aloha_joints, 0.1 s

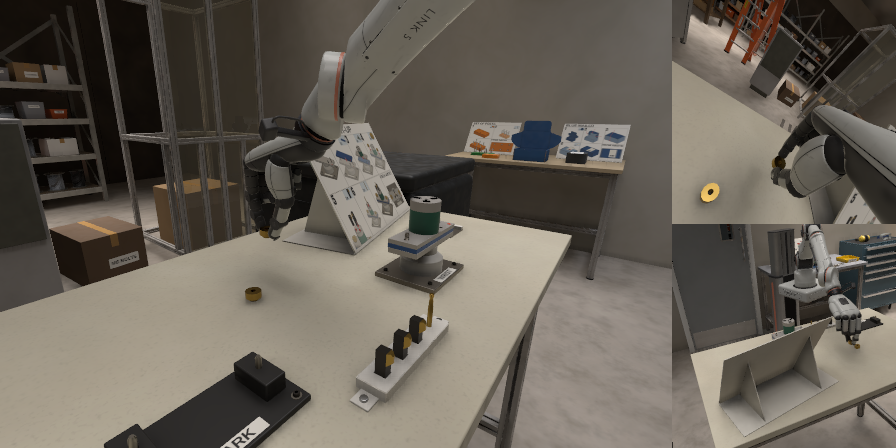R joints 36 47 71 26 21 -44, 770 -443 98, 16 -7 -98, 91 -39 17, 8, tips 22 46 176, 22 87 178, 10 64 89, -15 61 79, -31 59 72. Torso joints 538. Base. Camera 417 90 296, 36 -88 -30, -93 -38 0
[0.629, 0.820, 1.239, 0.451, 0.364, -0.770, 0.06, 0.022, 0.046, 0.176, 0.022, 0.087, 0.178, 0.010, 0.064, 0.089, -0.015, 0.061, 0.079, -0.031, 0.059, 0.072, 0.538, 0.000, 0.000, 0.000]

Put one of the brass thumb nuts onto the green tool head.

[0.722, 0.777, 1.262, 0.591, 0.463, -1.031, 0.00, 0.023, 0.057, 0.173, 0.024, 0.076, 0.175, 0.009, 0.063, 0.090, -0.015, 0.062, 0.079, -0.031, 0.059, 0.072, 0.538, 0.000, 0.000, 0.000]
